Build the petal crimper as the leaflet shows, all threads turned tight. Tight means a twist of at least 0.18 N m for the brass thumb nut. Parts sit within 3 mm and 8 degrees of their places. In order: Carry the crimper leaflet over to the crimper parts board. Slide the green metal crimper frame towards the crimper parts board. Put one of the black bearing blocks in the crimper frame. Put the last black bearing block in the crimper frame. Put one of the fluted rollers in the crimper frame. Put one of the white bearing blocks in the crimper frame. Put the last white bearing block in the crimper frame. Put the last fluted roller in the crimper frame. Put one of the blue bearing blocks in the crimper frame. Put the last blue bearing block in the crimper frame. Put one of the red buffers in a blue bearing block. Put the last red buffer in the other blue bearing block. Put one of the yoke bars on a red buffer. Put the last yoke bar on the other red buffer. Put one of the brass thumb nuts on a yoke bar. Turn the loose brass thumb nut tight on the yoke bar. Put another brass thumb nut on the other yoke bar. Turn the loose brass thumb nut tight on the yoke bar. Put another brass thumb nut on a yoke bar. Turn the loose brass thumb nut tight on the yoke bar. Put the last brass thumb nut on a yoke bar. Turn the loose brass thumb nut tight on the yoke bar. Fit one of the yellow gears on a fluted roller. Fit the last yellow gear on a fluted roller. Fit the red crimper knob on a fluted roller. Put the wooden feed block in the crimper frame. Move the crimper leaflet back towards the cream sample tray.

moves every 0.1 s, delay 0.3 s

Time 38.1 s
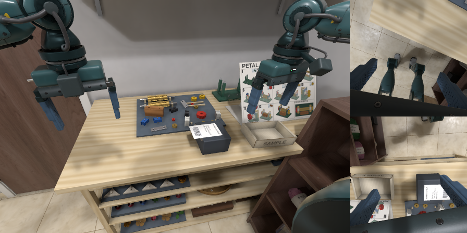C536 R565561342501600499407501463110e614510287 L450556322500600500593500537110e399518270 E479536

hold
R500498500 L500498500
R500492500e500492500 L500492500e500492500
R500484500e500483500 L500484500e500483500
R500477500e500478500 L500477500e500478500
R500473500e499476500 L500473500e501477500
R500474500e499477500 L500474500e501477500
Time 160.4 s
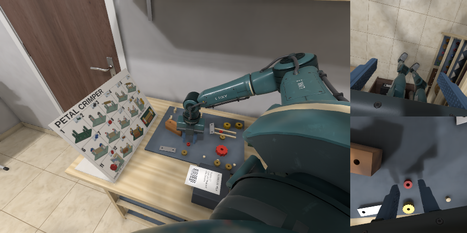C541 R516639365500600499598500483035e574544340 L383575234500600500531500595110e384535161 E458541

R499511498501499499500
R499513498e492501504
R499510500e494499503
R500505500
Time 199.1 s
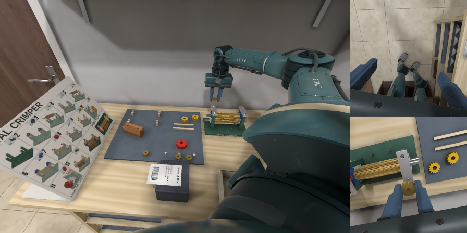C541 R546610404501600499400501505023e578542338 L383575234500600500531500595110e384534161 E458541

R500504501500485500500e499498501
R501505501500482500500e498498502
R501506501500483500500
R501510500500489500500
R500514500500495500500
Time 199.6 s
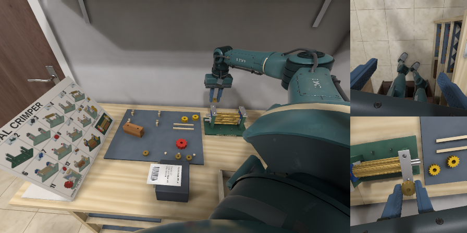C541 R546611404501600499400501497023e577542338 L383575234500600500531500595110e384534161 E458541

R500513500500498500500
R500509500
R500504500
hold
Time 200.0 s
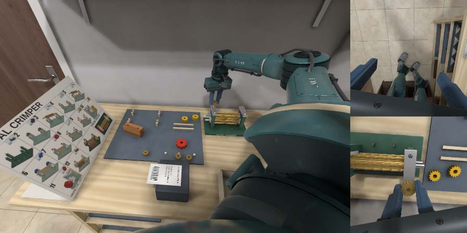C541 R547614405501600499403501476023e576542338 L383575234500600500531500595110e384534161 E458541

hold
R500501500500523500500
R501501500500546500500
R500501500500555500500
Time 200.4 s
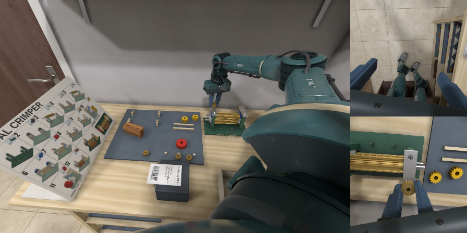C541 R547617405501600499403501475023e576543339 L383575234500600500531500595110e384534161 E458541

R500501500500556500500
R500501500500556500500
R500501500500556500500e500497501
R500501500500556500500
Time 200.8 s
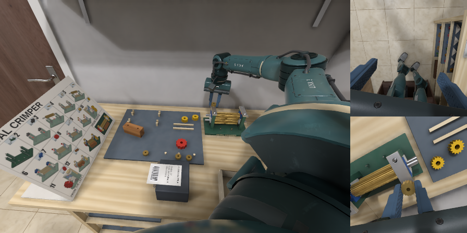C541 R547617405501600499407501538023e576543339 L383575234500600500531500595110e384534161 E458541

R499501500500556500500
R499501500500556500500
R499501501500556500500
R499501501500556500500
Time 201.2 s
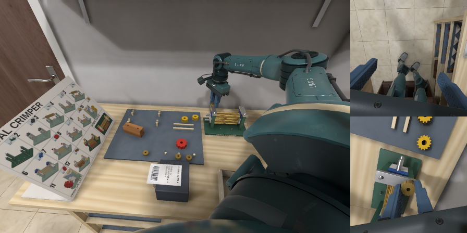C541 R547617404501600499466501594023e576542339 L383575234500600500531500595110e384534161 E458541

R499501501500556500500
R499501501500555500500
R499501502500556500500e498498502
R499501502500556500500
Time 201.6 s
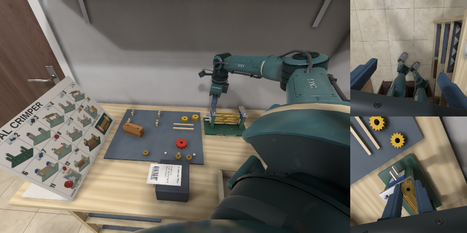C541 R547617404500600500537500593023e577543339 L383575234500600500531500595110e384534161 E458541

R499501502500556500500
R500501502500556500500
R500501502500556500500
R500501502500556500500
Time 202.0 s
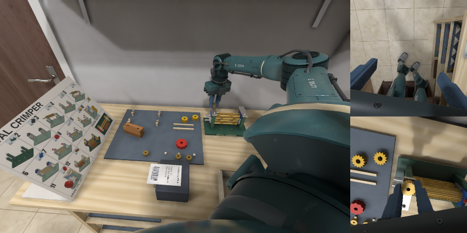C541 R547618404501600500597500526023e577542339 L383575234500600500531500595110e384534161 E458541

R500501502500556500500e497497501
R501501502500556500500
R501501502499556500500
R501501502499556500500
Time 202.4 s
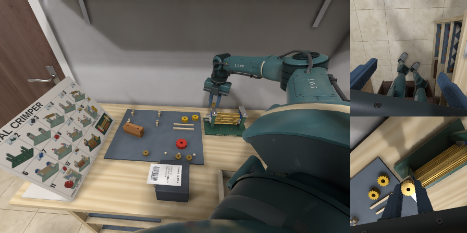C541 R547618404501600500584499446023e577543338 L383575234500600500531500595110e384534161 E458541

R501501502500556500500
R501501501500556500500
R501501501500557500500
R501501501500557500500
